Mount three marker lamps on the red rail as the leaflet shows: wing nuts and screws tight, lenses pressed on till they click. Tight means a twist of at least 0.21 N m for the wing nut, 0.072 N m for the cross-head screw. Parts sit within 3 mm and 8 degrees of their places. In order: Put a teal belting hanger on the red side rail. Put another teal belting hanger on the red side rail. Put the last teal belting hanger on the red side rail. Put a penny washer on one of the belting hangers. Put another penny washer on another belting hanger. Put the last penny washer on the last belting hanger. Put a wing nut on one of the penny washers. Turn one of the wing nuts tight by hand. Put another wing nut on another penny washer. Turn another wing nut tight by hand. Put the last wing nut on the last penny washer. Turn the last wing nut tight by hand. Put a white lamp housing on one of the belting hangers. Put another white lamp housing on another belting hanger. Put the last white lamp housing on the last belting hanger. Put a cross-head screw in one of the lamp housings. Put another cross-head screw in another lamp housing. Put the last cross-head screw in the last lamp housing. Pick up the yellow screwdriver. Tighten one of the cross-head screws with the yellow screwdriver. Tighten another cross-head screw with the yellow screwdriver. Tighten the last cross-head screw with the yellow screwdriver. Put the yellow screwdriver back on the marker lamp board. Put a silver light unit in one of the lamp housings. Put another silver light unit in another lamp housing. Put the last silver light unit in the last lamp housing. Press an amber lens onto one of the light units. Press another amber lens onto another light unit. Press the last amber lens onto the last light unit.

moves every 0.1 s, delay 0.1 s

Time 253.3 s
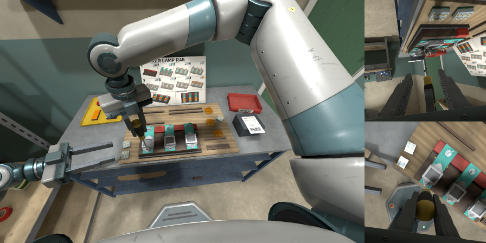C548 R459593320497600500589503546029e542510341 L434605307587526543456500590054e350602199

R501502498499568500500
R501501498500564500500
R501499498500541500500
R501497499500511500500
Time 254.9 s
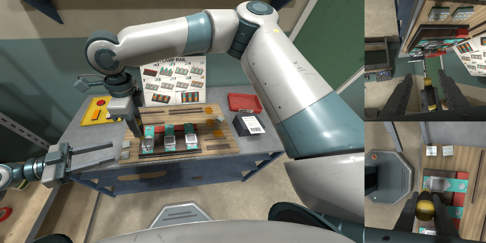C548 R460592319500600497474503596029e541522345 L434605307587526543456500590054e351602198

R501499500500432500500
R501499499501432500500
R501499499501432500500e493515502
R501499499501431500500
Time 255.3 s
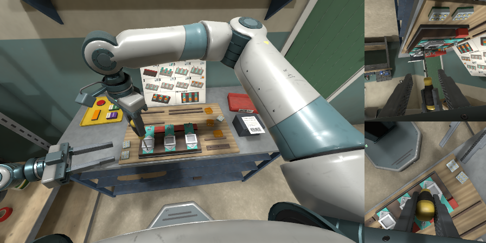C548 R459592319502600498410503543029e539529346 L434605307587526543456500590054e351602198

R501499499500431500500
R501499499500432500500e496514502
R501500498500432500500
R501499498500432500500
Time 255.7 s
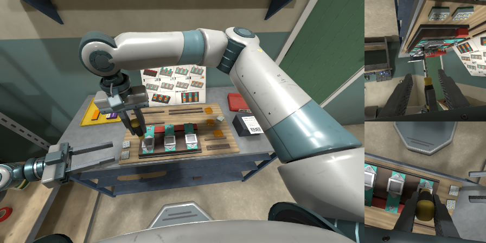C548 R459592319503600501409503458029e537534347 L434605307587526543456500590054e351602198

R501500499500432500500e497511501
R501499499500437500500
R501502499500464500500
R501504499500496500500
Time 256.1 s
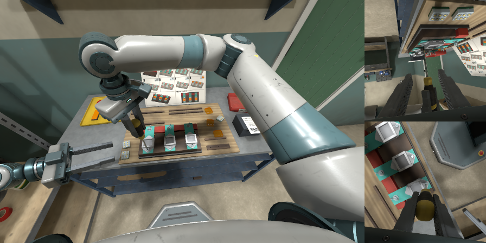C548 R459592319502600502462503408029e537537347 L434605307587526543456500590054e351602198

R501504499500530501500
R501502500500552500500
R501502500500564500500
R501502500500567500500e501487498
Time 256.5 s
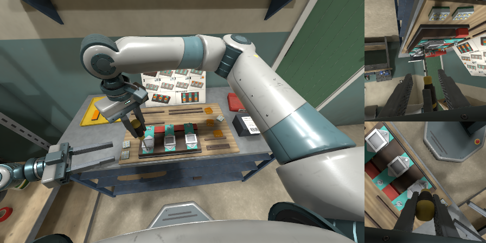C548 R459593319502600501428502431029e537537348 L434605307587526543456500590054e351602199

R502502500500568500500
R502502499500568500500
R502502499500568500500
R502502499500568499500
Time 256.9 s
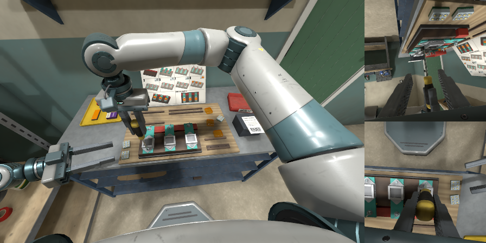C548 R459593319501600499402502519029e539531347 L434605307587526543456500590054e351602199

R502502499500568499500e501485497
R502502499500568499500
R502502499500568499500
R502502499499569499500
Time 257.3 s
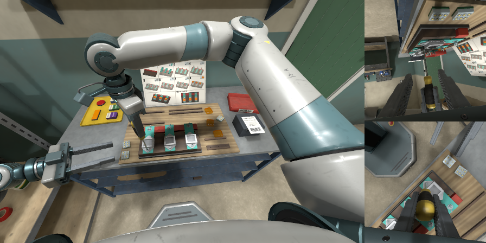C548 R459593320500600498441502581029e540527346 L434605307587526543456500590054e351602199

R502502499499569500500e503484496
R502502498499568500500
R502502498499568500500e502480494
R501502498499568499500
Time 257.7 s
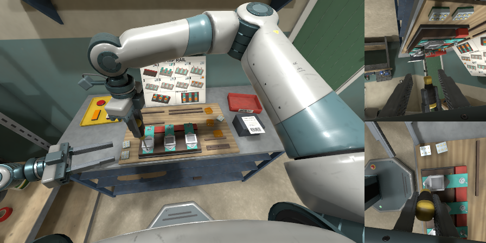C548 R459593320498600498533502594029e542519344 L434605307587526543456500590054e351602199

R501502498499568500500
R501502498499568500500e498478491
R501502498499568500500
R501502498499569500500
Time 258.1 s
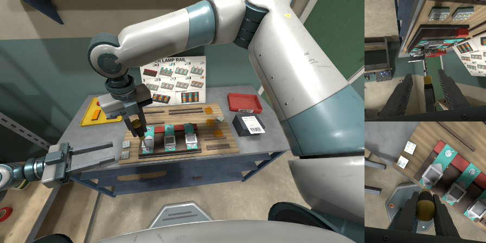C548 R459593320497600500588502547029e542513342 L434605307587526543456500590054e351602199

R501502498499569500500e494475488
R501502498500564501500
R501502498500544501500
R501502498500522501500
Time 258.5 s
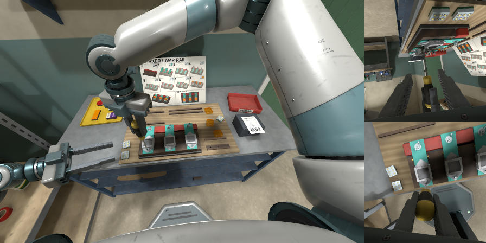C548 R460593319498600502593503462029e540502337 L434605307587526543456500590054e351603199

R500502499
hold
hold
R501499499500497500500
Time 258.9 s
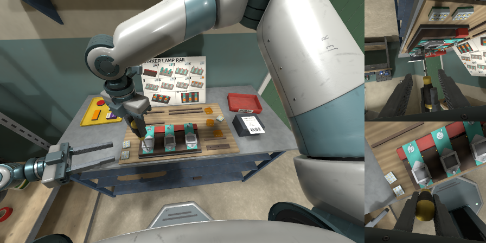C548 R459593319498600502590502457029e540501336 L434605307587526543456500590054e351602199

R501497499500489500500
R502496500500470500500
R502496500500450500500
R502498500500437500500e505525513
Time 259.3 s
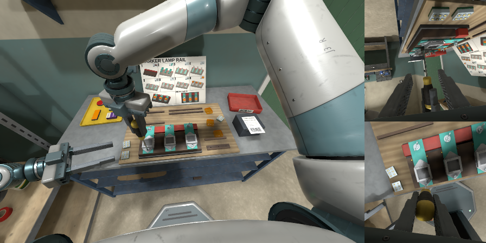C548 R460592319498600501599502489029e542505339 L434605307587526543456500590054e351602199

R501499500500433500500
R501499500500432500500
R500499499500432500500
R500499499500432500500e496522507
